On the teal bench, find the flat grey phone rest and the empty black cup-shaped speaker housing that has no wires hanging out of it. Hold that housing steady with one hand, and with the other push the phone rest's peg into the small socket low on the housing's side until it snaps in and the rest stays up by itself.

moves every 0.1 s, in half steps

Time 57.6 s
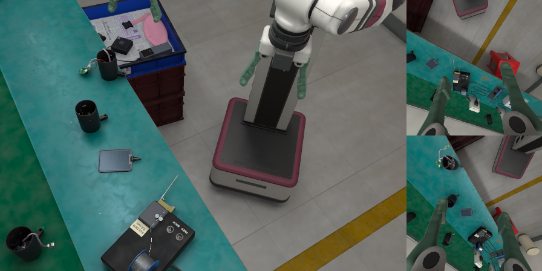C556 R470661442500600500597500476100e471593503 L546647374500600500597500475100e594610406

R500500500500500500464 L500500500500500500492
R497502495497502500500 L497500495499498504500
R493506486494508501500 L489502488500496513500
R486514473490516502500 L478504477498492524500
R479522459483522504500 L467506465498486537500
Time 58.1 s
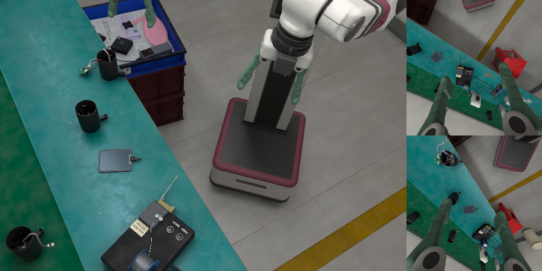C556 R468664438499600494595499468083e468604504 L542648371487599498597513480092e596611405

R474526450481526505500 L460504457497482544500
R475526446482528506500 L461500453496482546500
R477526440481530508500 L463494454496482549500
R478524438481530508500 L463490457496480549500
R481524441482530509500 L466488459497480547500
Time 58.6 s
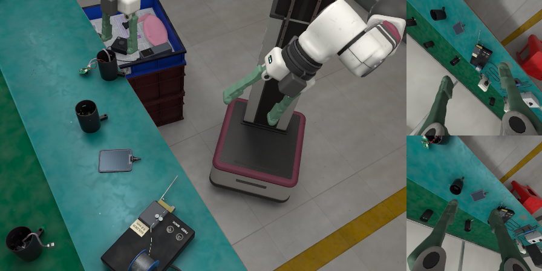C556 R461671422490597478582496444064e468635495 L532647359447584489585553496092e603622401

R484524440484532510500 L468484461499482548500
R487522440485532509500 L472482462499482548500
R491518438485532509500 L476482463499480548500
R494516438485534509500 L478482464500478547500
R497516441487534510500 L481482466500478547500
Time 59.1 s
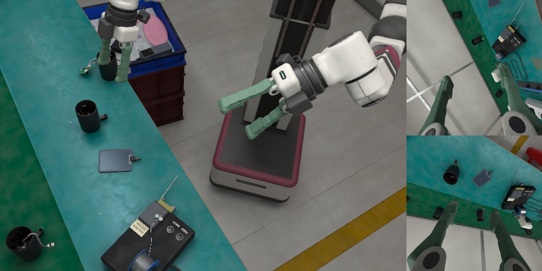C556 R459676405476593471562491422064e480657475 L525642348419554476554584509092e608633401

R502514444488532511500 L484482469503478547500
R508508447491534511500 L490484468503478547500
R514502449494534511500 L497488469503476544500
R519500451495534512500 L503490468504472542500
R524496455497534513500 L509488464504470542500
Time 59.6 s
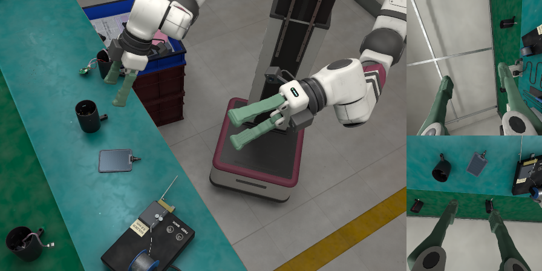C556 R462678391460588475535490407064e499665454 L524638339412519457512597520092e610645405

R529490459500534513500 L516486461502468538500
R531490466500530513500 L525482461499464536500
R527492473500524510500 L533476457498462534500
R518494481499516507500 L540472458497460532500
R506496492500508503500 L547468458496458530500
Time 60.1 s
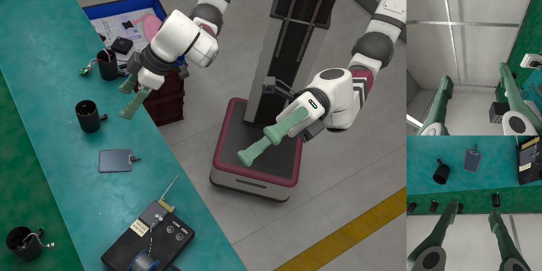C556 R469676383448584486514492401064e513662440 L533632327430492429473595516092e608652410

L544464469494466526500e487510513
R499500502 L536476475498474519500e478504518
L532486480501476514500e484504510
L530486483501478514500
L539478481500476518500
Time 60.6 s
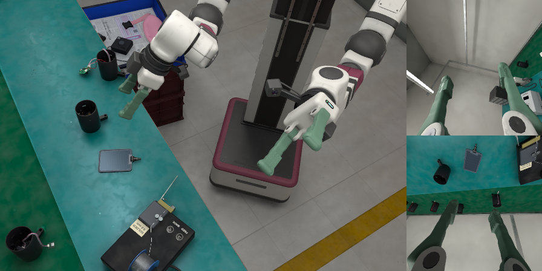C556 R469676384448584486514492401064e514662440 L543626321451481415454588507092e606653412

L554470475504472527500
L560466474506472534500
L553464479511476537500
L542468483515482536500
L523478491511490527500
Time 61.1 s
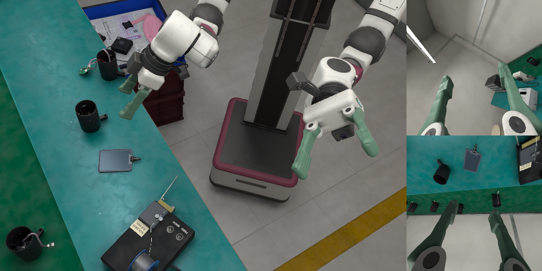C556 R469676384448584486514492401064e514662440 L557618315476478405428570502092e604651412

L509484495507496516500
L504494498504498508500
hold
hold
hold
R500502500
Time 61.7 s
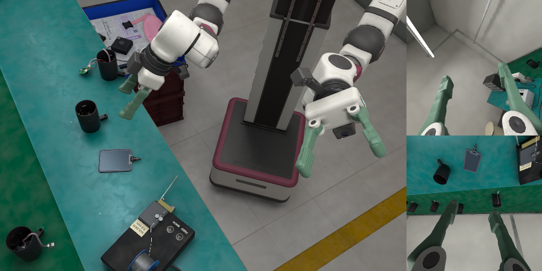C556 R469676384448584486514492401064e514662440 L557617314479479405425566502092e603649411

R500508500e500510500 L500508500e500508500
R500520500e500522500 L500520500e500520500
R500530500e500532500 L500532500e500532500
R500540500e502540501 L498540499e500538500
R500548500e503546503 L498548499e502544501
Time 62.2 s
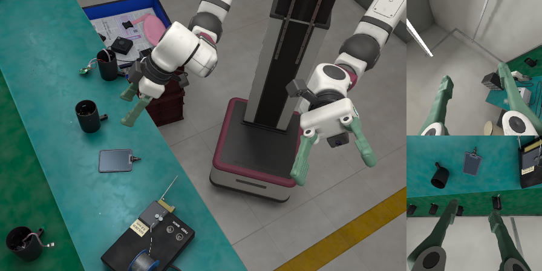C556 R469684384448584486514492401064e514669440 L557625314479479405425566502092e603656411

R500552500e503548503 L500552500e503546500
R500546500e502544501 L502548501e502544501
R502540501e502542501 L502540501e500540500
R502536501e500540500 L500536500e500538500
R500538500e500540500 L500538500e500540500
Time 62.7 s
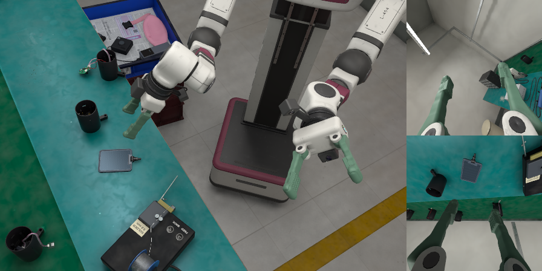C556 R469696384448584486514492401064e514681440 L557637314479479405425566502092e603668412

R500540500e500540500 L500540500e500540500
R500540500e500540500 L500540500e500540500
R500540500e500540500 L500540500e500540500
R500540500e500542500 L500540500e500540500
R500540500e500542500 L500540500e500542500
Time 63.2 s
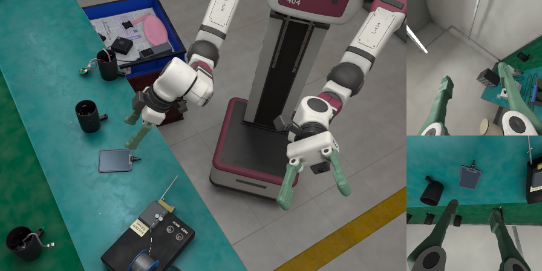C556 R469708384448584486514492401064e514692440 L557649314479479405425566502092e603679411

R500542500e500544500 L502542501e500544500
R500542500e502544501 L502542501e500544500
R502542501e502542501 L500542500e500542500
R502540501e502542501 L500540500e500540500
R500540500e500542500 L500540500e500540500
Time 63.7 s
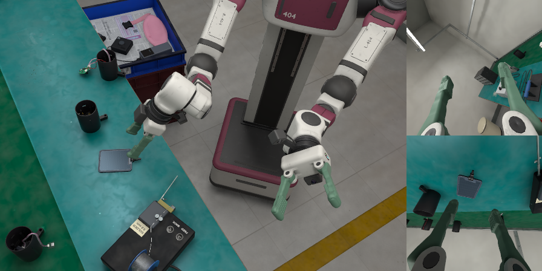C556 R469719384448584486514492401064e514704440 L557660314479479405425566502092e603691412

R500538500e500540500 L500538500e498540499
R500530500e500538497 L500530500e497536500
R500520500e498528496 L500520500e497528500
hold
hold
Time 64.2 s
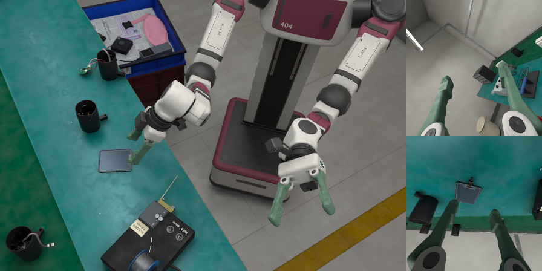C556 R469725383448584486514492401064e514712439 L557666314479479405425566502092e602699411

hold
L502502501
hold
R500504500500500500476
R496512505502502504500
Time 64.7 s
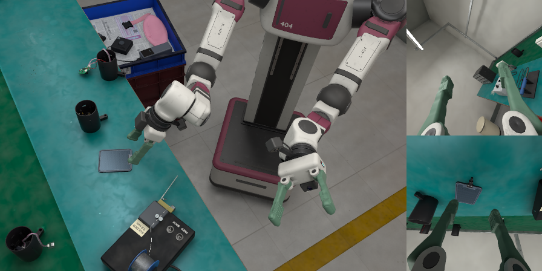C556 R469726384447584486514492401064e514712440 L557666314479479405425566502092e602699411

R491524508504504508500
R485544511506506515500
R483558514508506519500
R487556513507504516500
R494544508505502509500
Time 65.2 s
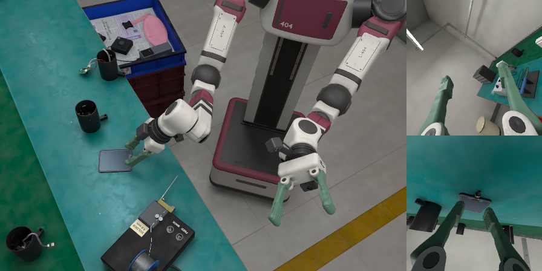C556 R465738387437577494510500400040e518717443 L557666314479479405425566502092e602699411

R497530503502502504500
R500518500
hold
hold
R500502500
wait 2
R500502500500500500490
R500502500500500500490
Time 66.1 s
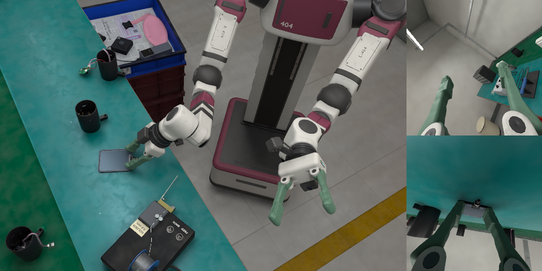C556 R465742387436576494509500400040e519718444 L557666314479479405425566502092e603699411

R500502500500500500490
hold
R499502502500500500463
hold
hold
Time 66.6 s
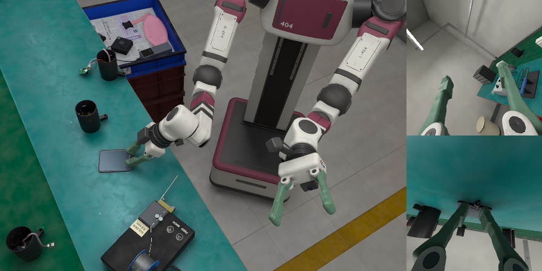C556 R465742387436576494509500400017e519718444 L557666314479479405425566502092e603699411

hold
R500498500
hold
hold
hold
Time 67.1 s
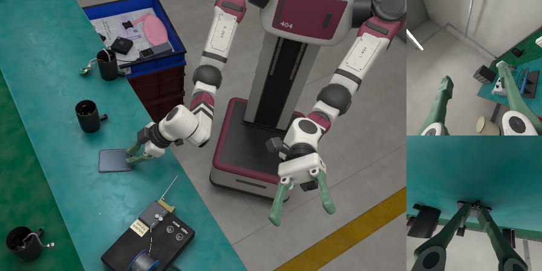C556 R465742387436576495509500400013e519718444 L557666314479479405425566502092e603699411

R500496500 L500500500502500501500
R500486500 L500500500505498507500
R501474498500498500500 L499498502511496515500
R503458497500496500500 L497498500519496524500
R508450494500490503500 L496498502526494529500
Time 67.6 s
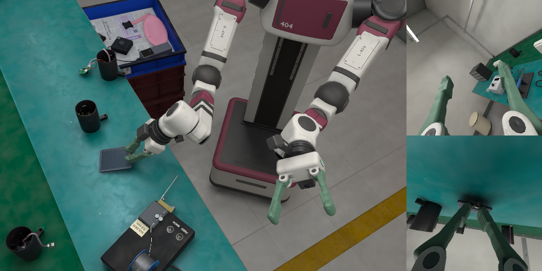C556 R465736387436576493510500401015e518717443 L557666314483485403418557506092e600696412

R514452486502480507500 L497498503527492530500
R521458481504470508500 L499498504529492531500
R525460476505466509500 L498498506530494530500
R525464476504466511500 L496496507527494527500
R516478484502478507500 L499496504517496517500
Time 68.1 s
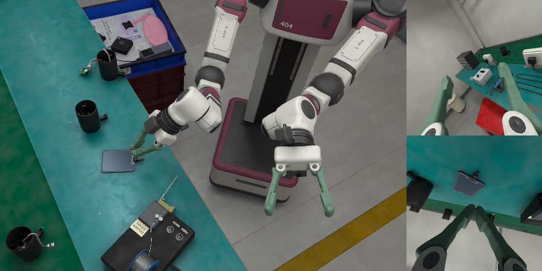C556 R471724381434572478537505407000e521717442 L556665315490507401405529512092e594689412

hold
L500500500
R500500500500500500530 L500500500
R497506503500504497500
R496516507498512496500
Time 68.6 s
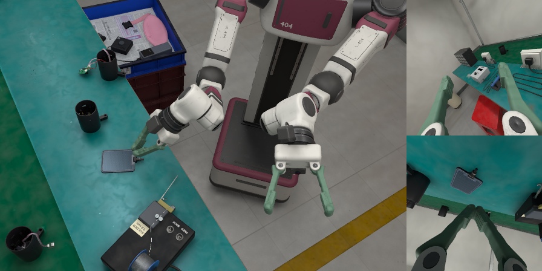C556 R471724381434572476539505408001e521717442 L556665315490510401404526512092e594688412

R490528512498522493500
R486538517498530490500
R486542520496532492500
R488542521498528493500
R492538516498520496500
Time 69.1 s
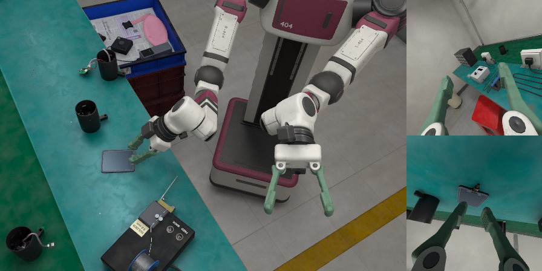C556 R468734385435576492514501401030e520717442 L556665315490510401404526512092e594688412

R496534507497512497500
R500528503
R500518500
R500510500
hold
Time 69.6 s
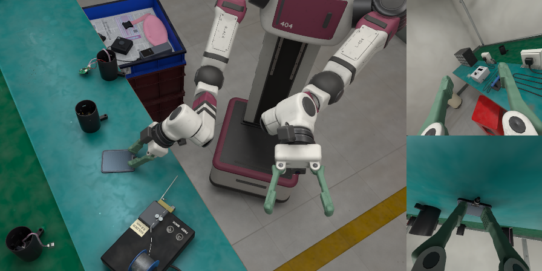C556 R467741386436576494509500400030e520718444 L556665315490510401404526512092e594688412

hold
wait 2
R500502500
R500504500 L500500500
R499508502
R497510500
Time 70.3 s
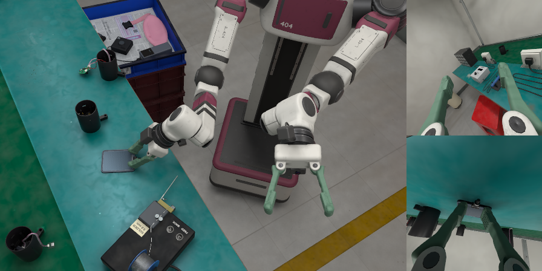C556 R467742386436576494509500400030e520719444 L556665315490510401404526512092e594688412

R498510499
R497510500501500498500
hold
hold
R497510500501500498490
R497510500500500500490
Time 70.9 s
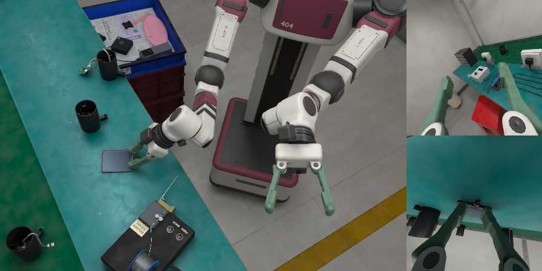C556 R467742386436576494509500400030e520718444 L557665316490509401404526512092e594688412

R498510499500500500490
hold
hold
R497512500500500497475
R497510500
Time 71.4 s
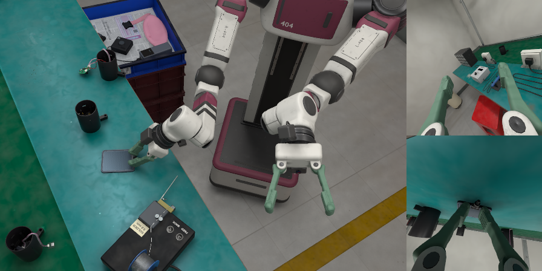C556 R467742386436576494509500400020e520719444 L556665316490509401404526512092e594688412

hold
hold
hold
hold
hold
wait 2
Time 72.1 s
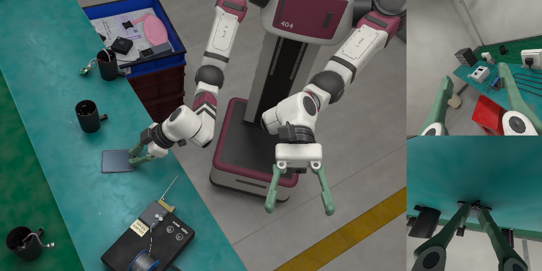C556 R467742387436576494509500400014e520719444 L557665316490509401404526512092e594688412

hold
hold
hold
hold
R498504499
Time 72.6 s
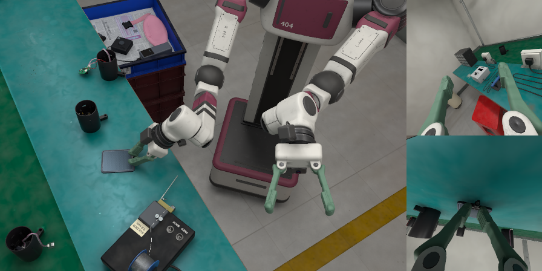C556 R467742387436576494509500400013e520719444 L556665316490509401404526512092e594688412

R498496499
R498482499
R498466499
R500462500
R500470500
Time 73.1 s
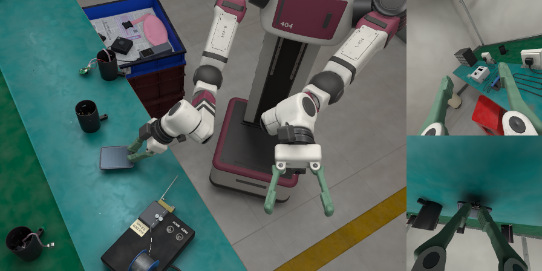C556 R467736386436577494509500400013e519717442 L556665315490510401404526512092e594688412

R500482500
hold
hold
hold
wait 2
R505494497502494504500 L499502502505502507500
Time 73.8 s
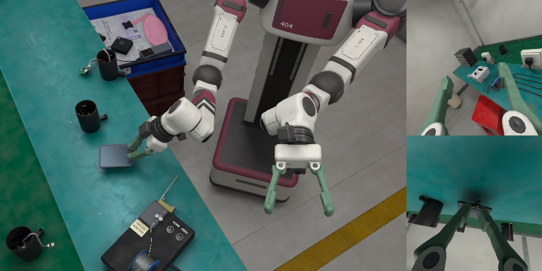C556 R467734386436577494509500400013e519716442 L556665315490510401404526512092e594688412

R509490492502488510500 L497506503510504513500
R514482486504480514500 L495512506515504523500
R519476480506472518500 L491516508520506529500
R522474477506468521500 L488518511523508532500
R523474475507468524500 L489520514525508533500
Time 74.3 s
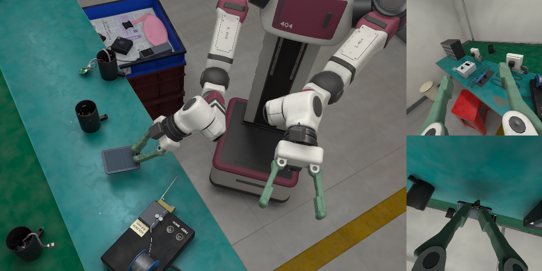C556 R472728381428566481532508406013e525719443 L554669318480523405402498520092e593688412

R526472475507468524500 L487520515526508534500
R528472476508468522500 L488520518526508534500
R526472478508468522500 L487520523525510533500
R526474475506468521500 L485520524525510533500
R528472476505466522500 L484518526525508533500
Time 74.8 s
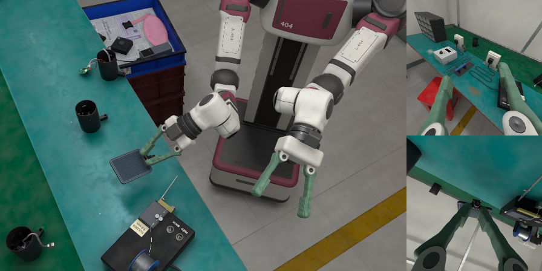C556 R479721374424553462556524421013e532722445 L550675323463535414411461523092e595691413

R528472476507468524500 L484518526525508533500
R529472474507468524500 L483518527525510533500
R530474476507468524500 L486520527527510533500
R530474476507468524500 L487518528527510533500
R532472474507468524500 L487518531526510532500
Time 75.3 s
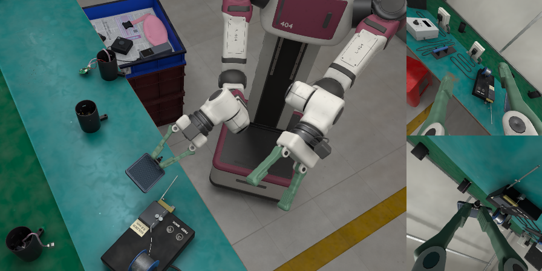C556 R487713367428539442570543443013e539724447 L545680331443539427430430517092e597696414

R532474474505470525500 L486516533526510532500
R529476474505470525500 L486514533525510533500
R530474473505468525500 L489516532526512532500
R533474473505468525500 L490516534526512532500
R531474471505470525500 L492512532524510530500
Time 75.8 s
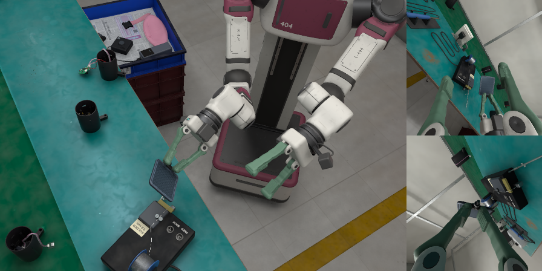C556 R496706360440527424571563467013e543725449 L542684340426534443456410503092e600703416

R531476471505470525500 L491510529522508526500
R531476471504470527500 L493506518514506517500
R531478471504470527500 L497504510508504509500
R530478470504470527500 L499502504
R533478470503472528500 L497502500
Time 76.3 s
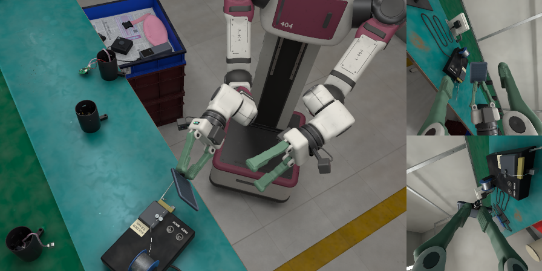C556 R505700352458517411558580488013e543724448 L541686344420531449467406495092e602707418

R533480470503472528500 L486504491
R534482471503472528500 L472506480
R533482473503472528500 L454514470499498502500
R533484473502474525500 L445520466497496500500
R525488479502480520500 L453518469
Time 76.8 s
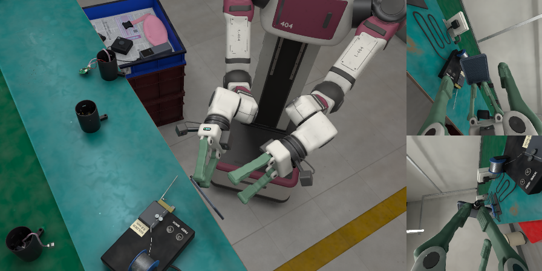C556 R514695344477511403537593502013e542723445 L530689337420530448467406496092e599701416

R516492487500486513500 L468514479
R508494494499492507500 L486508491
hold
L500500500500498500500
L500500500
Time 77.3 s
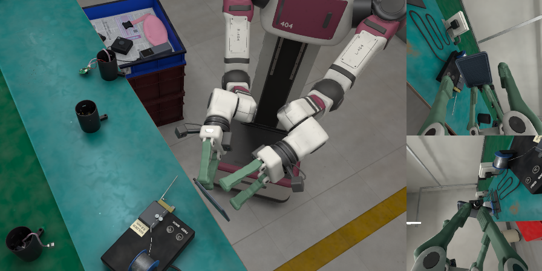C556 R515694342482510402532595504013e541722445 L527691335421530447467406496092e598698414

hold
hold
L491504492499498502500
L481508485
L471510479502498501500
L468512476502496501460
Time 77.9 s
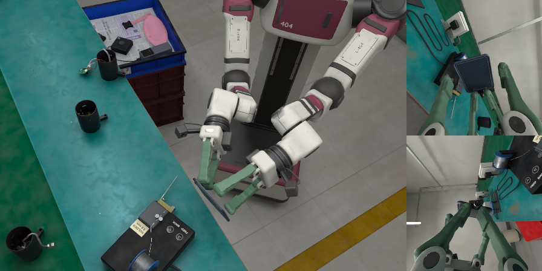C556 R515695343482510402533594504013e541722445 L523692332421529446468405495092e596693413

L475510480499496502460
L486506489499498502460
L494502495
hold
hold
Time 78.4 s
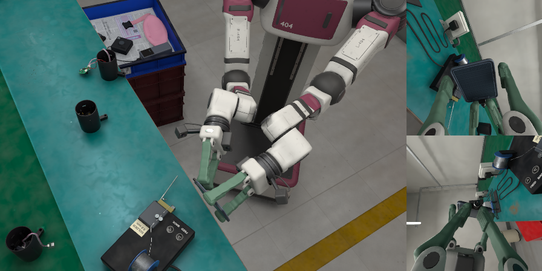C556 R515695342482510402533594504013e541722445 L519694329422529444469405495092e594687411

hold
hold
L502500501500500500460
L502500501500500500460
L500500500500500500490
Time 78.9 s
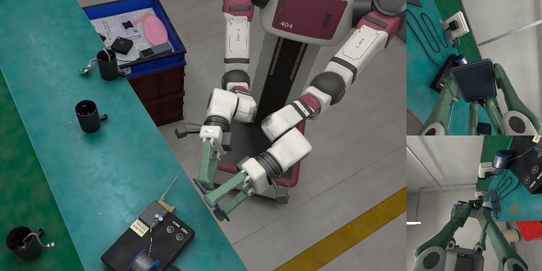C556 R515695343482511402533594504013e541722445 L520694329422528444469405495073e594687412

L500500500500500500490
L500500500500500500490
R502498501500500500525
hold
hold
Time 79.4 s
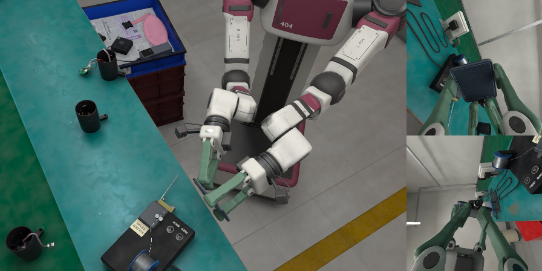C556 R515695343482511402532594505013e541722445 L519694329422528445469405495072e594687411

hold
hold
hold
hold
L502498501
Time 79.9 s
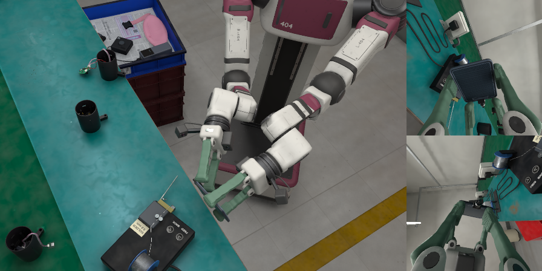C556 R515694343482511402533594504038e541722445 L519694329422528444469405495072e594687411

R499500507
R502498520500498500500
R499498536503496500540
R492502548507492504540
R476506548515490510540
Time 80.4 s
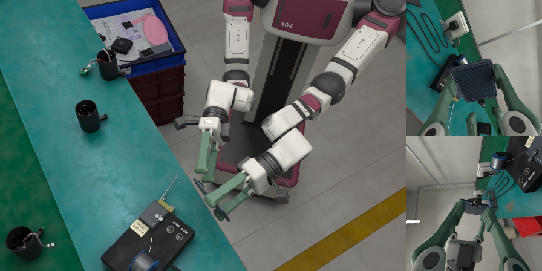C556 R515694350485513402531595508038e541725448 L520694329422528444469405495072e594688412

R457516537524486515540 L499500502503500500500
R443522528529484519540 L499502502509498502500
R438526524530486520540 L500506503516494506500
R437524526530486520540 L501506506525492510500
R439520530532484521532 L501508508533490514500
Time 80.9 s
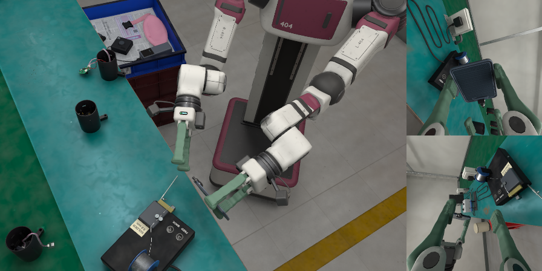C556 R500700358493536407512593535077e517723451 L520695329423532445474405482072e594687412

R441518531532484521500 L501510508535488514500
R439518533532486518500 L501510511538488513500
R440518536532486518500 L501510511538488513500
R439518540533486520500 L501510511538486513500
R437516542533484520500 L500508513538486513500
